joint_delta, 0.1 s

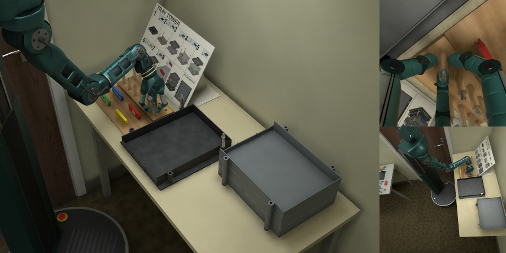R joints -59 21 76 -40 -93 -98, 360 330 63, 0 0 -100, -90 44 0, 19, tips 0 -19 152, 16 9 152, -15 9 153. Torso joints 747. Base. Camera 650 -1141 1363, -7 73 -68, 100 10 0

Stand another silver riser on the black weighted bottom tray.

R500500500500500500491t500504500i496498500m505497499 B500500500
